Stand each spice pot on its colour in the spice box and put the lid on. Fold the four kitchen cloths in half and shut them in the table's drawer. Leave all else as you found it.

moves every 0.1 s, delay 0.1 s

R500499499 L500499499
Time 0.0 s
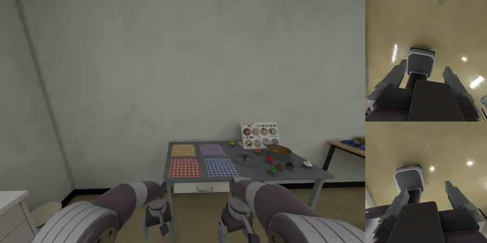C516 R551637329500600499597500524094e542546271 L479648343500600501597500524094e462558285 E486516

R500498499 L500498499
R499495499e500496500 L499495499e500496500
R499490499e500491500 L499490499e500491500
R499486499e500485500 L500486499e500486500
R500482499e500482501 L500482499e500482501
R500478499e500479500 L500478499e500479500
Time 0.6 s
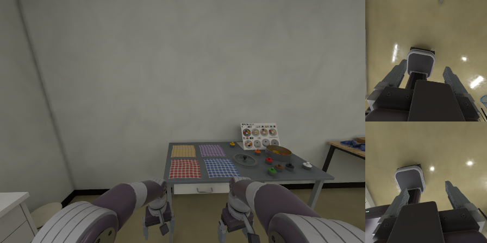C516 R551637329500600499597500524094e542545271 L479648343500600501597500524094e462557285 E486516

R500474499e500478498 L499474499e499477499
R499472499e500477498 L499472499e499477498
R499473499e500476499 L499474499e500477499
R499475499e500476500 L500476499e500477500
R500478499e500477501 L500477500e500477500
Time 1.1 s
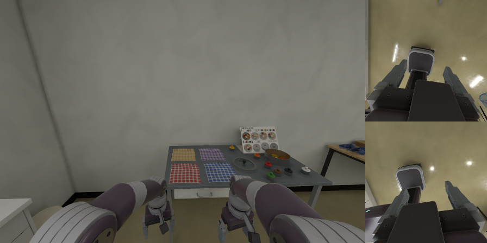C516 R551636329500600499597500524094e542545270 L479646343500600501597500524094e461556284 E486516

R500478499e500478500 L500477499e500478500
R500477499e500478500 L499477499e500477500
R499476499e500477500 L499476499e500477500
R499476499e500477500 L499476499e500477500
R499478499e500478500 L500478499e500478500
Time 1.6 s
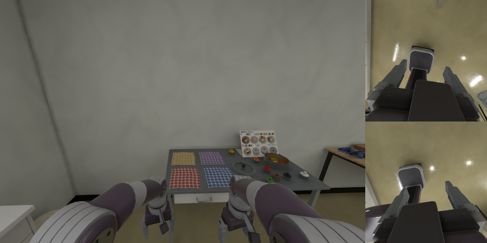C516 R551636329500600499597500524094e542545270 L479646343500600501597500524094e461556284 E486516

R500477499e500478500 L500478499e500478500
R500476499e500477500 L500477499e500478500
R500476499e500476500 L499476499e500477500
R499476499e500477500 L499475499e500476500
R499476499e500477500 L500476499e500477500
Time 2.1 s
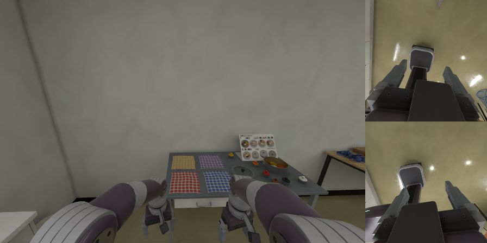C516 R551636329500600499597500524094e542545270 L479646343500600501597500524094e461556284 E486516

R499476499e500478500 L500477499e500478500
R500478499e500478500 L500478499e500478500
R500478499e500479500 L499478499e500478500
R500477499e500479499 L499478499e500479500
R499477499e500478499 L499477499e500478499
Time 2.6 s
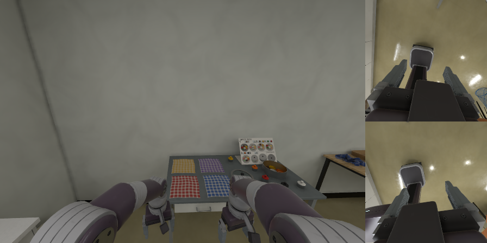C516 R551636330500600499597500524094e542545270 L479646343500600501597500524094e461556284 E486516

R499478498e500479500 L500478498e500479500
R499479499e500479500 L500479498e500479500
R500478499e500479500 L499478499e500479500
R500479499e500480500 L499479499e500479500
R499482498e500481500 L499482499e500481501
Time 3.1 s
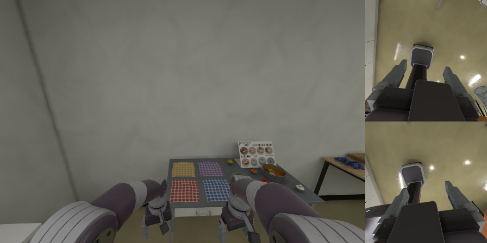C516 R551636330500600499597500524094e542545270 L479646343500600501597500524094e461556284 E486516

R499485499e500482502 L500485499e501482502
R499490499e500487502 L500489499e501487502
R500494499e500494501
hold
hold
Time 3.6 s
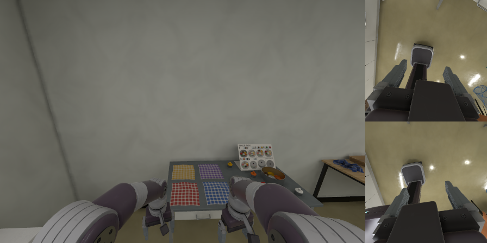C516 R551637329500600499597500524094e542546271 L479648343500600500597500524094e462558285 E486516

L499498499
hold
hold
E501512
E504538
E507573
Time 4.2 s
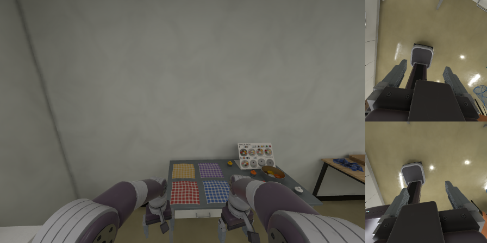C518 R552636329500600499597500524094e542545270 L479647343500600501597500524094e462557285 E486518

E510603
E512621
E512620
E510601
E507567
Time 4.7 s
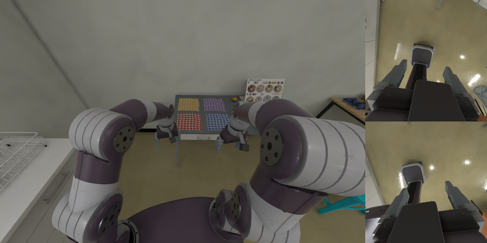C551 R557624331500600499598500519094e544533273 L485635349500600501598500519094e465545292 E489551

hold
hold
hold
hold
hold
hold
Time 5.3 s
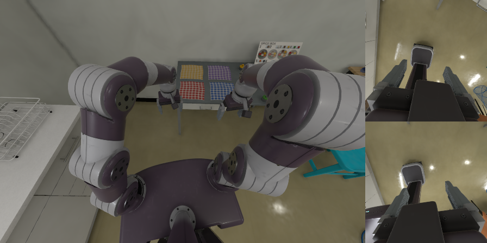C558 R558622332500600499598500517094e545531274 L487632351500600501598500517094e466543294 E490558

hold
B501498500
B503495499
B505491499
B507487498
B509482498
R501500500 B512477497
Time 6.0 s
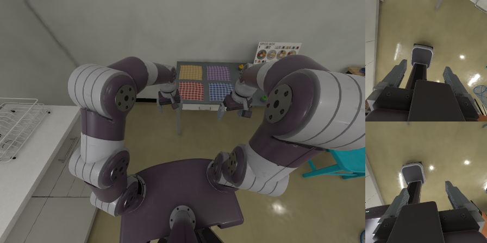C558 R559622332500600499598500517094e546531275 L487632351500600501598499517094e467543295 E490558

B514473497
B516470496
B518466496
B520462495
B522459495
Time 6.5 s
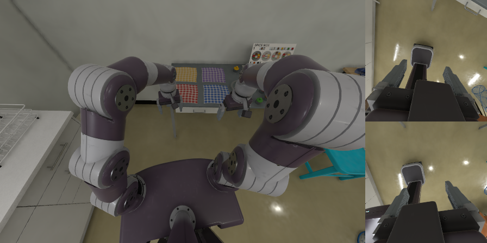C558 R559622332500600499598500517094e547531276 L487632351500600501598499517094e468543296 E490558

B524455495
B526451494
B527449494
B529446493
B530443493
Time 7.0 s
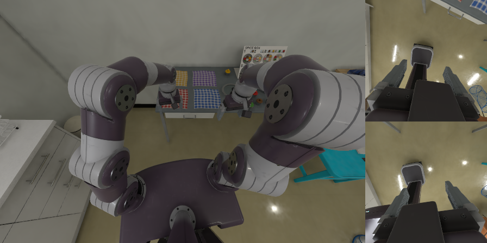C558 R558622332500600499598500517094e548531276 L487632351500600501598500517094e469543296 E490558

B531441493
B532439493
B534436492
B534435492
B535435492
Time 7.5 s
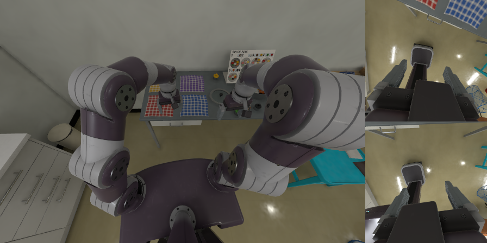C558 R558622332500600499598500517094e548531276 L487632351500600501598500517094e469543296 E490558

B536433491
B536432491
B536431492
B536431492
B536432491
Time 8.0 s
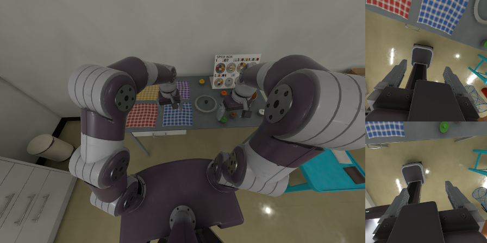C558 R558622332500600499598500517094e548531276 L487632351500600500598500517094e469543296 E490558

B536432491
B536432492
B535432492
B535434492
B534435492
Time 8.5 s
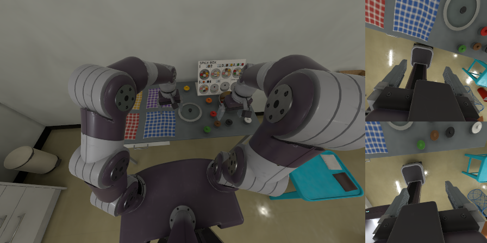C558 R558622332500600499598500517094e548531276 L487632351500600500598500517094e469543296 E490558

B533437492
B532439492
B532441493
B530443493
B528446494
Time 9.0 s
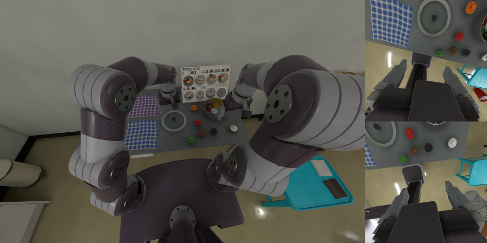C558 R558622332500600499598500517094e547531276 L487632351500600501598500517094e468542296 E490558

B527449494
B526452494
B524455494
B522459495
B520462495
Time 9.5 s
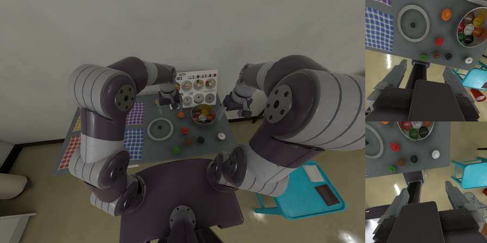C558 R558622332500600499598500517094e546531275 L487632350500600500598500517094e467542295 E490558

B518466496
B516470496
B513475497
B511478497
B509482498
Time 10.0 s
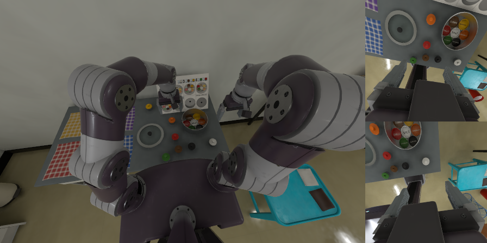C558 R558622332500600499598500517094e545531274 L487632350500600500598500517094e466542294 E490558

B507487499
B505492499
B503495499
hold
hold
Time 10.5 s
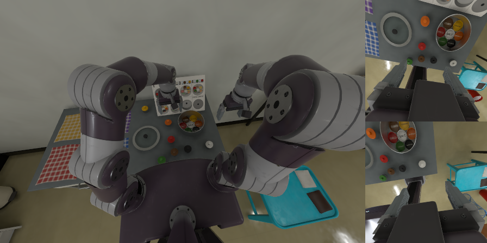C558 R558622332500600499598500517094e544531274 L487632350500600500598500517094e465542293 E490558

R499500498500500500496
R499508499
R498517499500500500490
R497529499e504499517 Le500501500
R496537499501500500492e505501523
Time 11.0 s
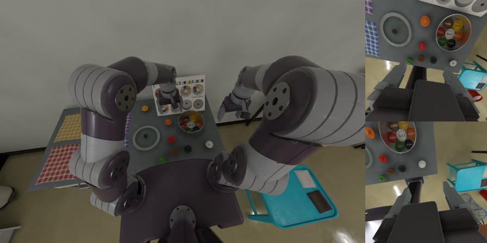C558 R558627332500600499598500517083e546531278 L487632351500600500598500517094e466543294 E490558

R495542499e505505528
R495543498501500500492e506509531
R495544498e506511534
R495544498501500500492e506515537
R495545498e506518540
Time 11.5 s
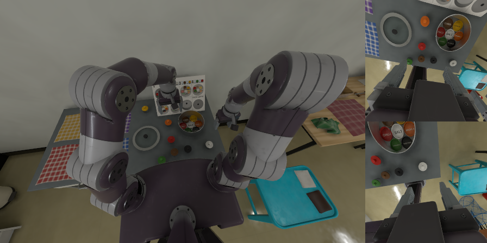C558 R556650332500600499598501517059e549537296 L487633351500600501598500517094e466543294 E490558

R495545498501500499492
R495545498
R495544499502500500494
R496539499
R497533498
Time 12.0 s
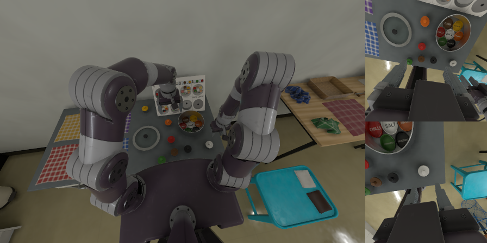C558 R554674332500600499598500517045e551551317 L487633351500600501598500517094e466543293 E490558

R497525498
R497517498
R498509499e500508511 Le500501501
R499503499500500500497e501503506
Re500500502
